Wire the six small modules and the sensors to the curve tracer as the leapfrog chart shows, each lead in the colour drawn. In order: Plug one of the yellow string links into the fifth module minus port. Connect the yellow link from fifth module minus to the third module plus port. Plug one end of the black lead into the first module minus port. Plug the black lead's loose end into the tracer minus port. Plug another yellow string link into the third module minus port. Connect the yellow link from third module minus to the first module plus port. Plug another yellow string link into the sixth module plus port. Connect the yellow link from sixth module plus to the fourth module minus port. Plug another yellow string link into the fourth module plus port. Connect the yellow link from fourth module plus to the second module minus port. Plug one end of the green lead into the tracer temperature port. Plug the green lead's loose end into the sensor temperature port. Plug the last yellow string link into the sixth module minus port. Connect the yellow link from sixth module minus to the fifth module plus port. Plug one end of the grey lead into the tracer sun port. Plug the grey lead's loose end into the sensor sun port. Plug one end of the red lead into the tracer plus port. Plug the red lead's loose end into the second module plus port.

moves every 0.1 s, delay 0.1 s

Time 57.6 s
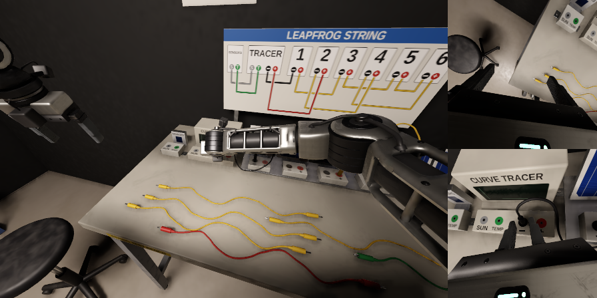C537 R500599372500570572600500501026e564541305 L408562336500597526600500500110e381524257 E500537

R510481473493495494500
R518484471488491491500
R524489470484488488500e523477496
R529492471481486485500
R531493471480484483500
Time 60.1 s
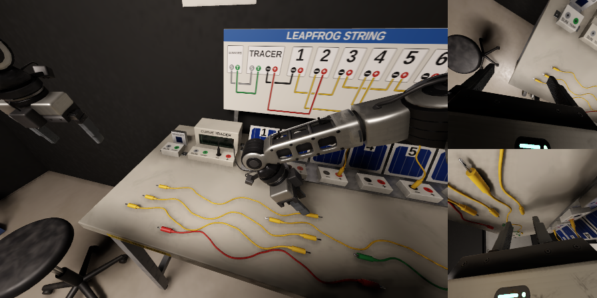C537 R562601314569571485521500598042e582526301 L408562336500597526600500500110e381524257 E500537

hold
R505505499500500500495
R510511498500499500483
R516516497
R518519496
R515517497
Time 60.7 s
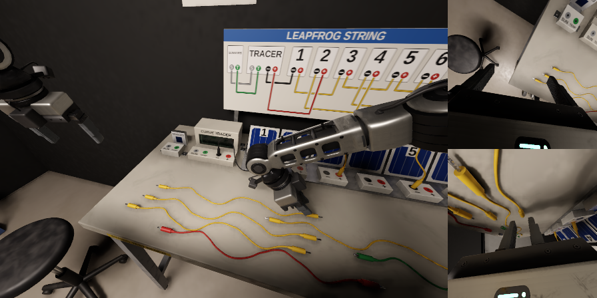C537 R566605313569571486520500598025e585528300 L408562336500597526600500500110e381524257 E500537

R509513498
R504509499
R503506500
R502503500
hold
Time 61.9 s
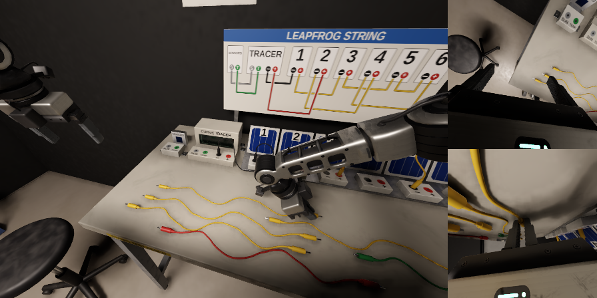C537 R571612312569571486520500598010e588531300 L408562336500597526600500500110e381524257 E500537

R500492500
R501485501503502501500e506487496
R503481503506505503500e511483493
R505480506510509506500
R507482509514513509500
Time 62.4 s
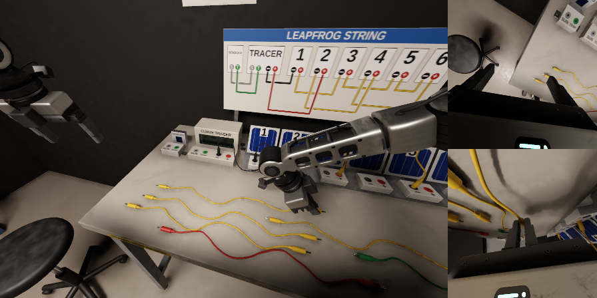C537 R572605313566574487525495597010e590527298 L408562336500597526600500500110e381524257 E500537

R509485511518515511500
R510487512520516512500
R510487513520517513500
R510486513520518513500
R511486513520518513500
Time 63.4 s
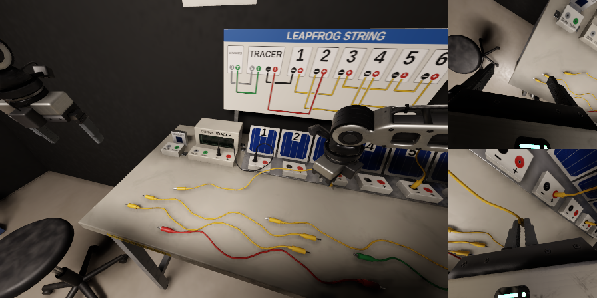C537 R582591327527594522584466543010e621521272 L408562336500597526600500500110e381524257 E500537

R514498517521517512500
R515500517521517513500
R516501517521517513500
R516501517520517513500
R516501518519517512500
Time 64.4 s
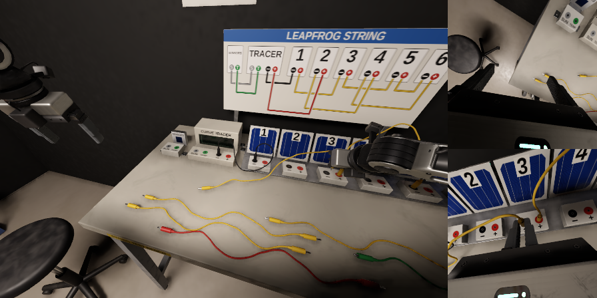C537 R598592347518572568597499475010e631534254 L408562336500597526600500500110e381524257 E500537

R502509507e497498507
R501507502
R500504501
R500503500
hold
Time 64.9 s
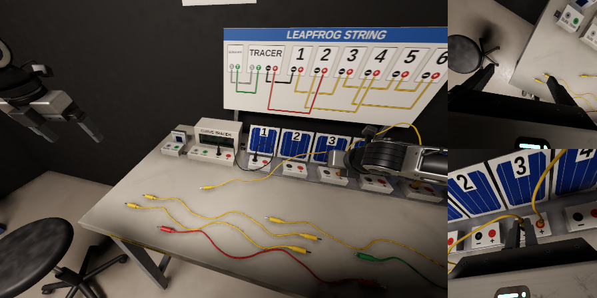C537 R599595350518570569597500475010e630533257 L408561336500597526600500500110e381524257 E500537

hold
hold
R500502500
R500504499
R500505499501500500500
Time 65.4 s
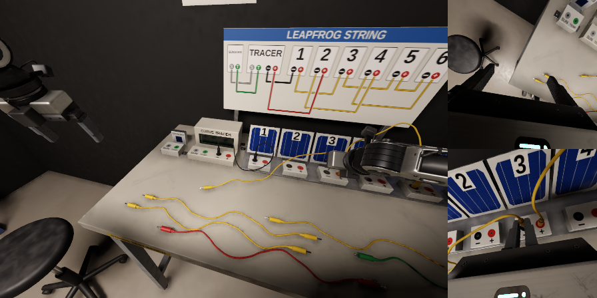C537 R599596350518571568597500475010e630533258 L408562336500597526600500500110e381524257 E500537

R499506499
R499507500
R500508500
R501511499498500501500
R501516498496500501500
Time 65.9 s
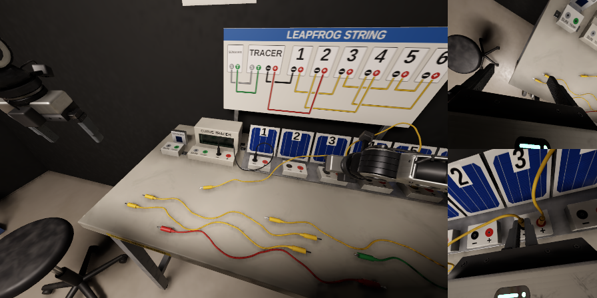C537 R599599350518569570597500475010e630535258 L408562336500597526600500500110e381524257 E500537

R501519496496501501500
R501519496496501501500
R501518496497500501500
R501512496499500500500
R501506497499500500500
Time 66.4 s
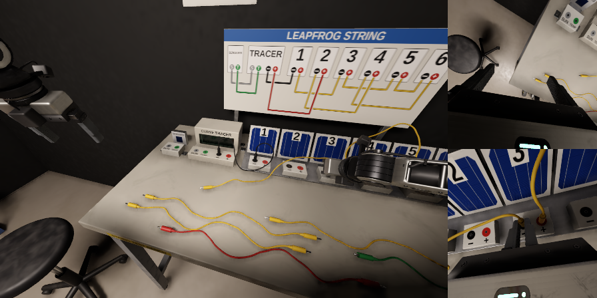C537 R599602350518569570597501475010e630536260 L408562336500597526600500500110e382524257 E500537

R500500499498500500500
R500498499
hold
R500498499
hold
R500500500
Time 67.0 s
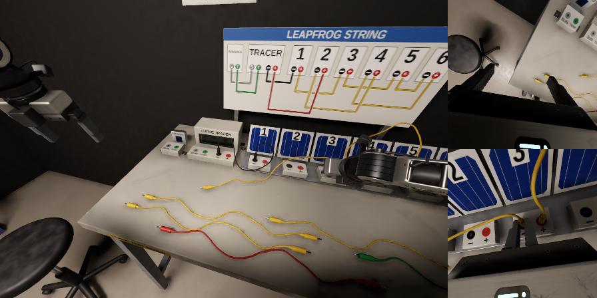C537 R599602350518570569597500475010e630536259 L408561336500597526600500500110e381524256 E500537

hold
hold
hold
R500499499500500500510
R500499499500500500516
R500499498
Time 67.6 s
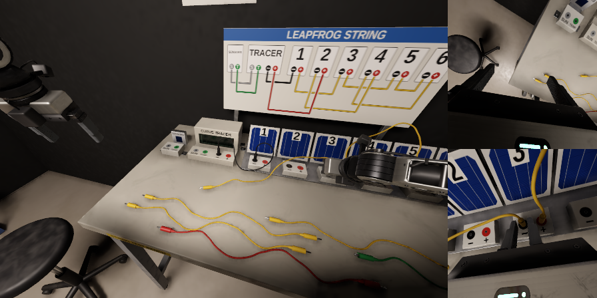C537 R599602350518570569597500475027e630536259 L408562336500597526600500500110e381524257 E500537

R500499497
R499494493
R496487488500501501500
R489481481498502503500
R482479477495504506500
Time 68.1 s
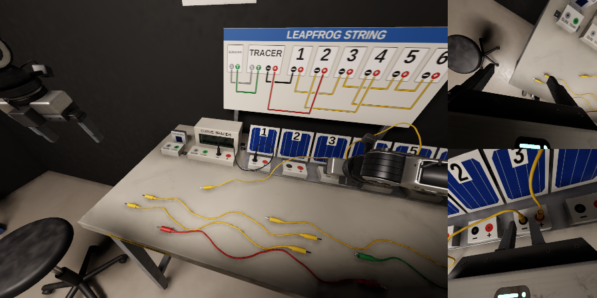C537 R596597344518571568596502473026e631535255 L408562336500597526600500500110e381524257 E500537

R472480476491508510500
R464483477487511514500
R457485480484512517500
R452488484483514519500e487483528
R449491490483515520500e481483534
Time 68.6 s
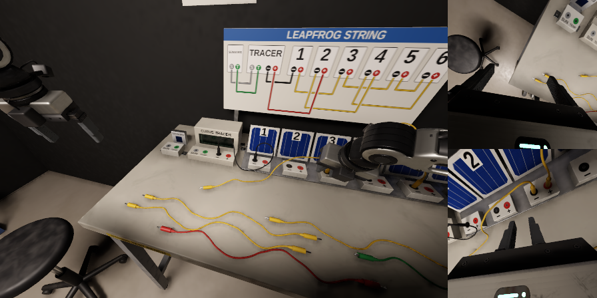C537 R577588333508588547586518453026e628529262 L408561336500597526600500500110e381524257 E500537

R447495496482515520500e478487536
R445498502482514520500e475492537
R443500506483514520500e473497536
R442500509483514520500e472502534
R442500509483514520500e471504531
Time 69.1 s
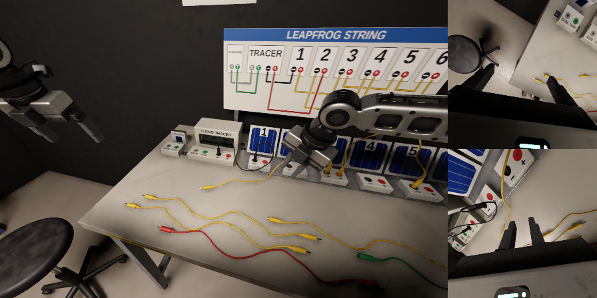C537 R550586333485597520564525428026e618526277 L408562336500597526600500500110e381524257 E500537

R442500509484514520500
R443500509484514520506
R445504507484514520500
R448509505484514520507
R452514503484514519500
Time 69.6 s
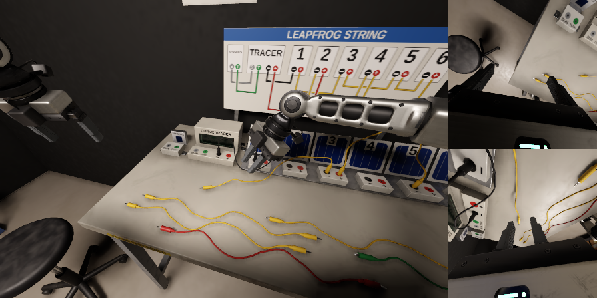C537 R520587338453588499534517408040e603531292 L408561336500597526600500500110e381524257 E500537

R457517502485513518504e483526510
R466519501488511515500
R476519501491508511500
R487518500495505506500
R494515500
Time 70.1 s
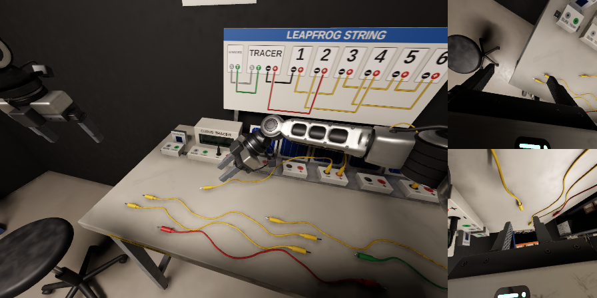C537 R501597338431571491513500401043e594545297 L408562336500597526600500500110e381524257 E500537

R499511500
R500507500
hold
hold
hold
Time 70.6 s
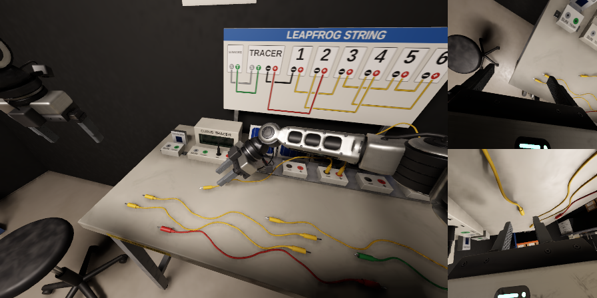C537 R500601338430571492512500401043e593548297 L408562336500597526600500500110e381524257 E500537

R495505499500500501494
R489510499500500501482
R482516498
R480519498
R484518498
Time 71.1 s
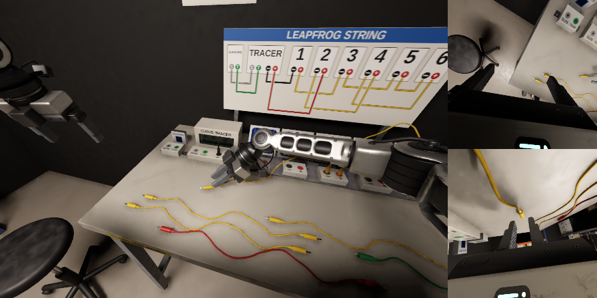C537 R494607338429570491512500401025e588552298 L408562336500597526600500500110e381524257 E500537

R490513499
R495509499
R497506500
R499504500
hold
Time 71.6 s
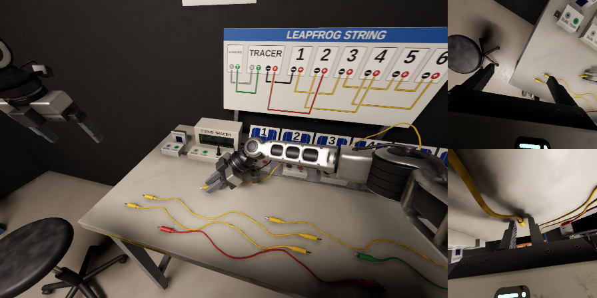C537 R491611337429570492512500401025e585555299 L408562336500597526600500500110e381524257 E500537

R500501500500500499475
hold
R500501499500499500500
hold
hold
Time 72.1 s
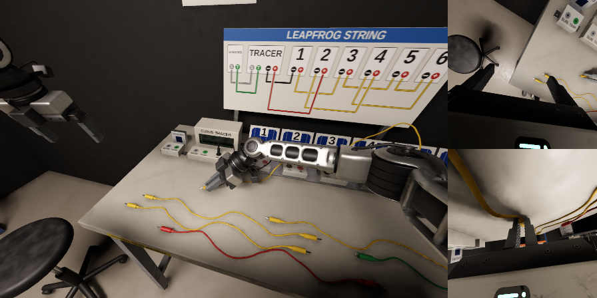C537 R491611337430570491513500401010e584555299 L408562336500597526600500500110e381524257 E500537

R500501500
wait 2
R500497500
R500492500
R503485501502499498500
R508480502505496494500e504477503
R514479504509493490500e503471504
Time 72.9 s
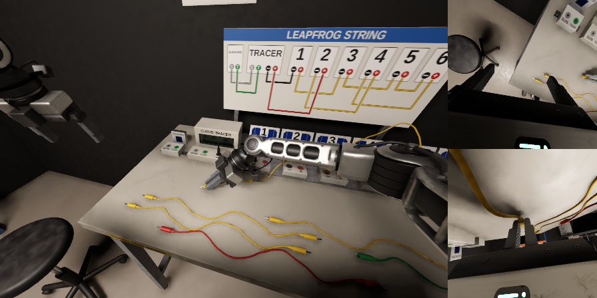C537 R491608337430571492513501401010e585553299 L408562336500597526600500500110e381524257 E500537

R519480506512490486500e502468503
R524483507514487483500e499467503
R527484508516486481500
R528485508517485480500
R529485508517485480500
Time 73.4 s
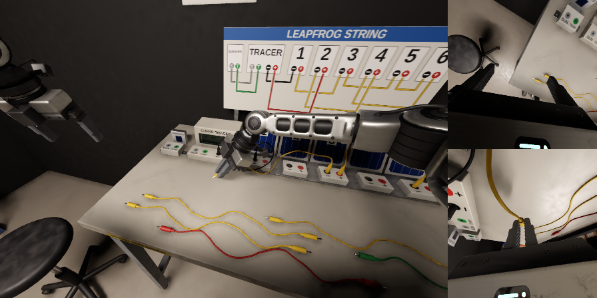C537 R502598340453588499534517408010e586536300 L408561336500597526600500500110e381524257 E500537

R528484509517486480500
R529485510517486480500
R529488511517486480500
R530492512516486480500
R530496512516486480500e502482495
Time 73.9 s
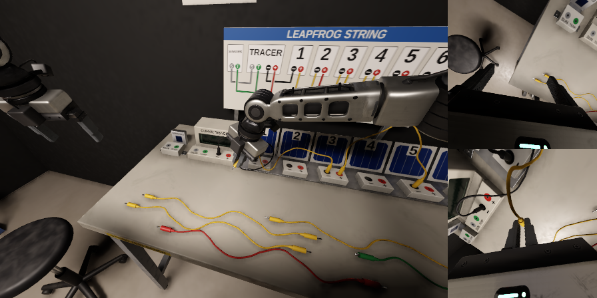C537 R517590346485597521565526429010e587522298 L408561336500597526600500500110e381524257 E500537

R530500513517485481500e502484495
R530501513517485481500
R531501513517486481500
R530500514517487481500
R527501515515487482500
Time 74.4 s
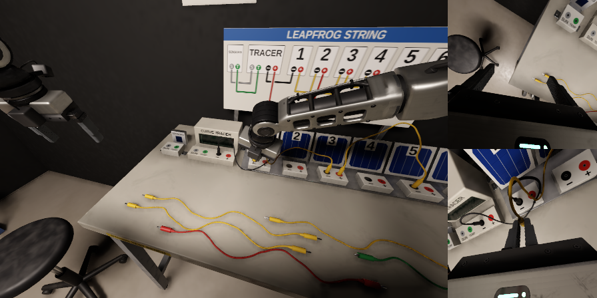C537 R534590352509586550589515457010e589515296 L408561336500597526600500500110e381524257 E500537

R523504518512490486500
R518507520509493490500e508514501
R512510518505496494500e505517503
R507510513e503516503
R502509507e504514502
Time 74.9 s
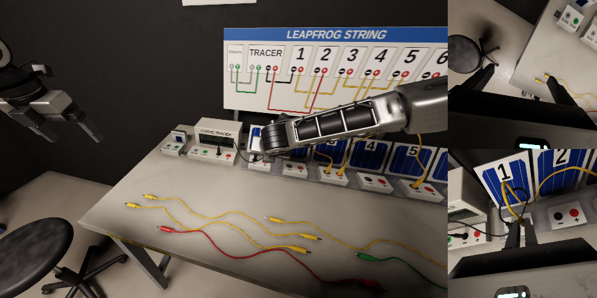C537 R545592362518571568597501474010e591519296 L408561336500597526600500500110e381524257 E500537

R501507503e502512502
R500505501501500500500e501506501
R500503500e502505500
Re501502500
hold
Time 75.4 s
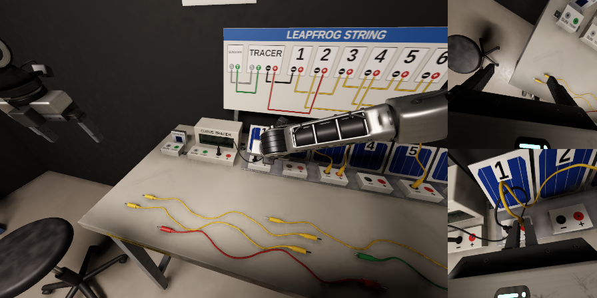C537 R546596364518571569597500474010e593524296 L408561336500597526600500500110e381524257 E500537

hold
hold
R499501500
R499503500
R500505499
R500506499501500500500
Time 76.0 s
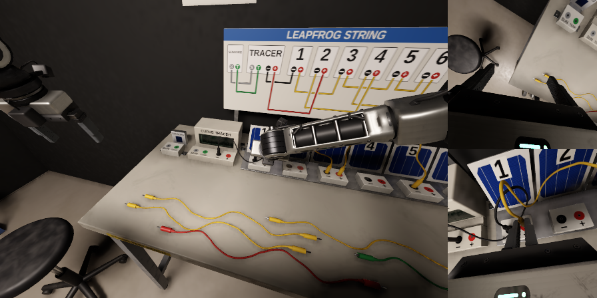C537 R546597364518571569597500474010e592524297 L408562336500597526600500500110e381524257 E500537

R500507499
R500508499499500500500
R501511500497500500500
R501516499494500501500
R501519497493500502500
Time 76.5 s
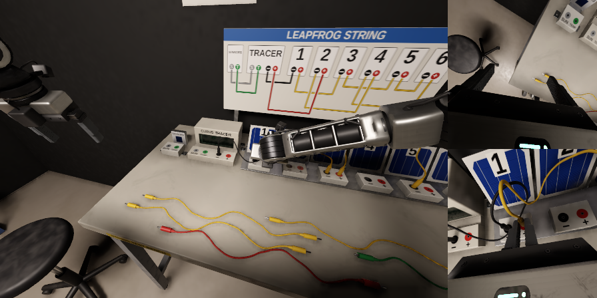C537 R546600364518571569597500474010e592527297 L408562336500597526600500500110e381524257 E500537

R501519496493500502500
R501519496496500501500
R501515496499500499500
R501514496500500499500e496502502
R501512496500500499500e498502501
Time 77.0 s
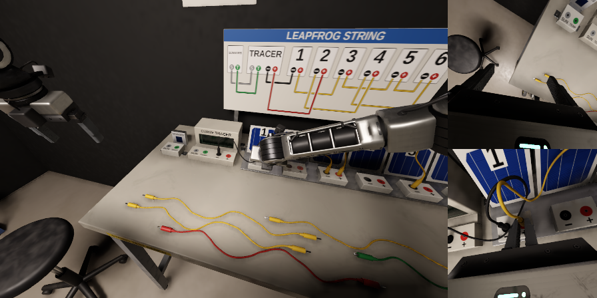C537 R546602364518571568597501474010e592529298 L408562336500597526600500500110e381524257 E500537

R501505498500500499500e500501500
R501499500500500500500e499497500
R500498500e499496500
Re500499500
hold
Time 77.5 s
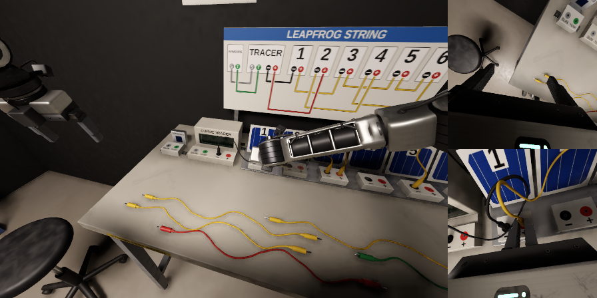C537 R545602364518570569597501474010e591527297 L408561336500597526600500500110e381524257 E500537

hold
R500498500500500500510
R500498500500500500516
R500498499
R500500497
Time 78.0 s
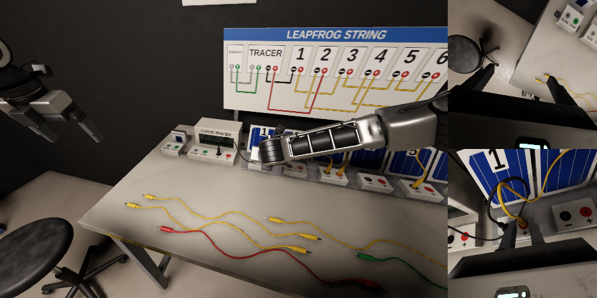C537 R545602364518570569597501474026e591527298 L408561336500597526600500500110e381524257 E500537

R499495493
R498488487
R502482478499499499500
R509478470498498498500
R521478464496497498500e528480478
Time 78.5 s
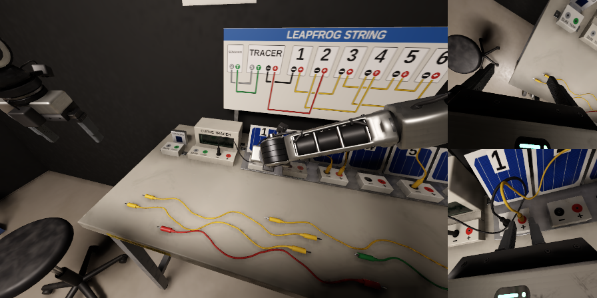C537 R545597358518570569597500475026e594524296 L408562336500597526600500500110e381524257 E500537

R532480461494496497500e538483469
R541483460493495496500e549497459
R547486459491494495500e551506451
R551491460489492494500e551513442
R553495462488491493500e546521437
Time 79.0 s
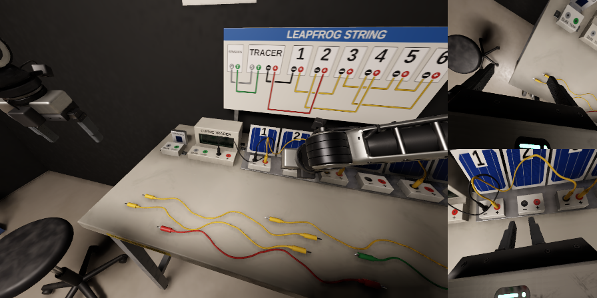C537 R566586335517577562598490485026e621521270 L408561336500597526600500500110e381524257 E500537

R555500464485489492500e537529436
R557502465483487490500e528527436
R558503464481485489500
R558502465480484488500
R557502466479484488500
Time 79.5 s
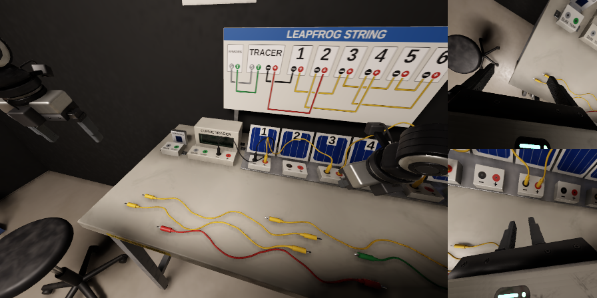C537 R592585318518588544596475510026e634533243 L408561336500597526600500500110e381524257 E500537

R555502466478483488500
R552501468478483488500
R550501470479483487503
R547502471479483487500
R544504472478483487503
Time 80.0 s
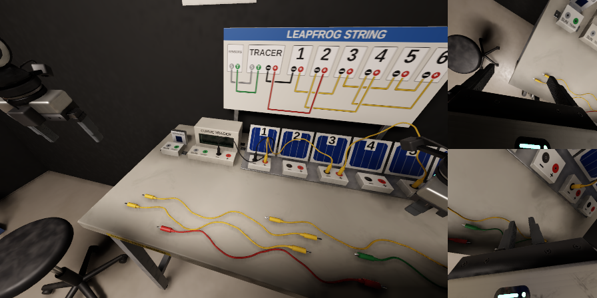C537 R623586299531594514578467553029e635543225 L408561336500597526600500500110e381524257 E500537

R542506474478484487500
R539508476478484487505
R536509477479483487500e499502492
R534511478479483488504e499502492
R532511479479484488500e499500494
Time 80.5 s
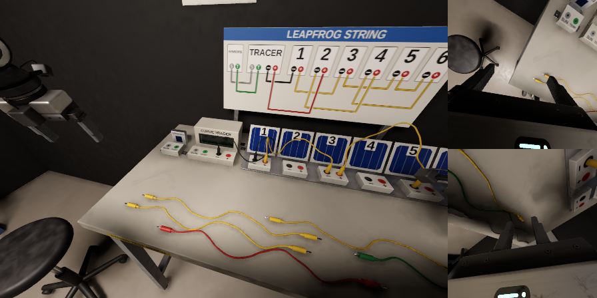C537 R644590286551586491549479584042e634544221 L408561336500597526600500500110e381524257 E500537

R529512481481485489500e500495494
R523512485485488491500e500495493
R517513489489491493500e500497496
R510514494494495496500e500498499
R504514497497498498503e500501503
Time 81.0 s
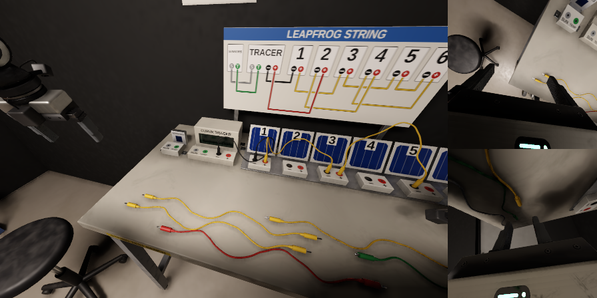C537 R656596278567572482528498596041e634543219 L408561336500597526600500500110e381524257 E500537

R501509500e501499502
R500505501e500500503
R500503500
R500501500
hold
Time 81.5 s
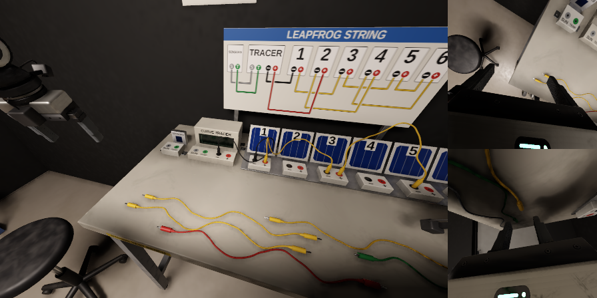C537 R657601278568571481526500597044e634543220 L408561336500597526600500500110e381524257 E500537

hold
R501506500500499500491
R502512499500499500480
R503518499500499500500
R504520499
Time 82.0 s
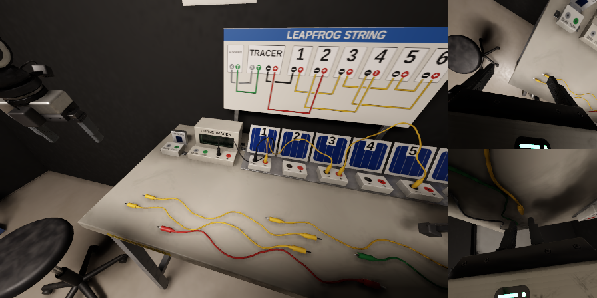C537 R658605277568571482525500597024e635543221 L408561336500597526600500500110e381524257 E500537

R504516499
R504511499
R503508500e502494504
R502505500
R500503500
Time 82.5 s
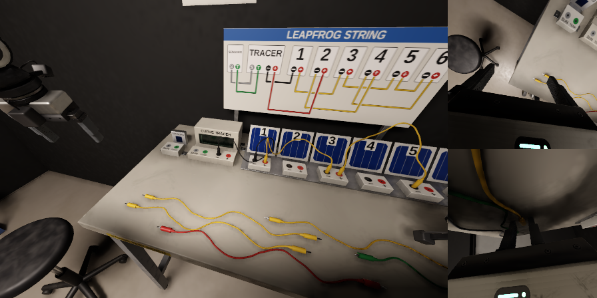C537 R660611277568571482525500597024e635541223 L408561336500597526600500500110e381524257 E500537

R500501500500500500475
hold
hold
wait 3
R500497499
R500492499500500501500
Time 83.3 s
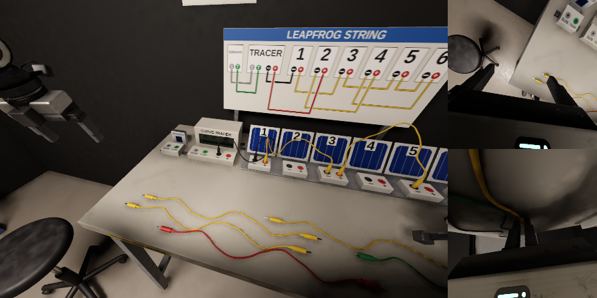C537 R660611277569571483525500597010e635541223 L408561336500597526600500500110e381524257 E500537

R502485502503502501500
R504481504506505502500
R507481508511509504500
R511483510515513505500
R514485513518517506500
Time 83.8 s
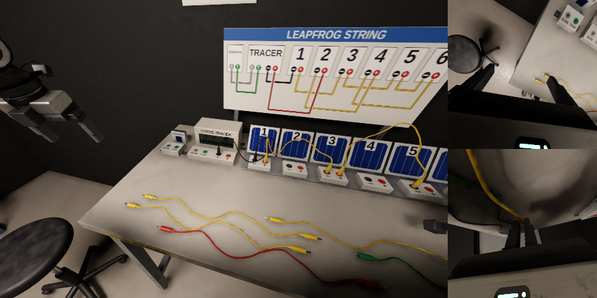C537 R661604279565575484532492595010e634541219 L408561336500597526600500500110e381524257 E500537

R515486515520518507500
R515487516522518508500
R514488516522519508500
R515488517521519508500e499506499
R515487518521518508500
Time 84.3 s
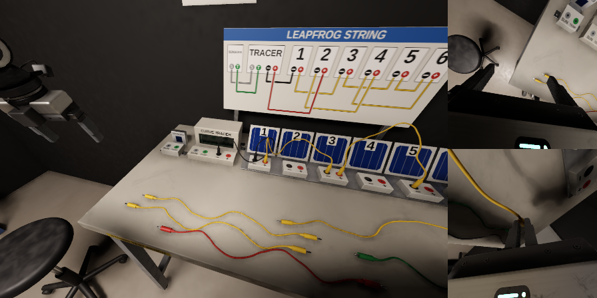C537 R669596286550587495563468571010e634542217 L408561336500597526600500500110e381524257 E500537

R515487517521518508500
R516488516521519507500
R516490518522519507500
R517493519522518507500
R518496519521518508500
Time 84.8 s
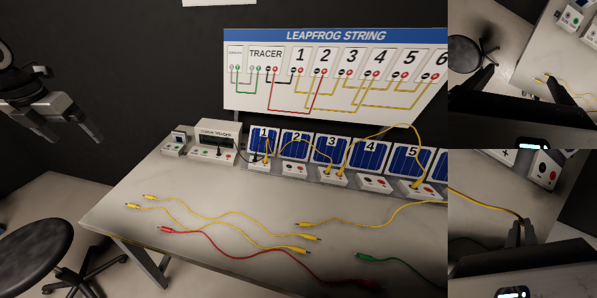C537 R678590297537591518588459524010e634545219 L408562336500597526600500500110e381524257 E500537

R518499519521519508500
R519500519521519507500
R520500519522519507500
R520501519522518508500e501503506
R520501519521518508500e501503508
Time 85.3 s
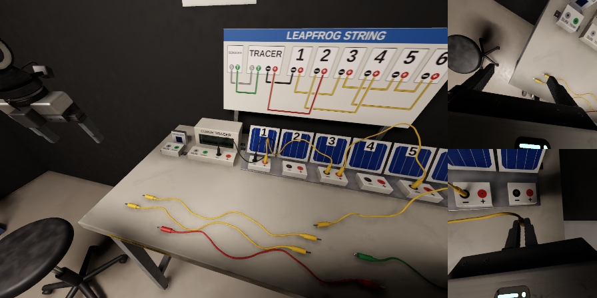C537 R687590306535585539594470482010e634545221 L408562336500597526600500500110e381524257 E500537

R520501519520518507500
R520501520519517506500
R519504520515513505500
R517507519511509504500
R514510516506505502500
